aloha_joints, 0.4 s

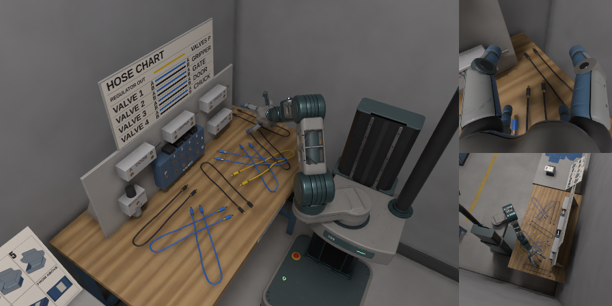R joints 49 92 34 103 -12 -10 124, -254 -557 130, -48 -65 -59, -32 76 -57, 160, tips 0 -92 158, 92 0 158, 0 92 158, -92 0 158. Torso joints 581. Base. Camera 967 29 1146, -62 -38 -69, -53 85 1
[0.859, 1.597, 0.594, 1.805, -0.202, -0.177, 2.171, 1.00, 0.000, -0.092, 0.158, 0.092, 0.000, 0.158, 0.000, 0.092, 0.158, -0.092, 0.000, 0.158, 0.581, 0.000, 0.000, 0.000]

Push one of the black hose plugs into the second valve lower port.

[0.893, 1.495, 0.771, 1.712, -0.150, -0.270, 2.209, 0.79, 0.000, -0.071, 0.158, 0.072, 0.000, 0.158, 0.000, 0.072, 0.158, -0.072, 0.000, 0.158, 0.581, 0.000, 0.000, 0.000]
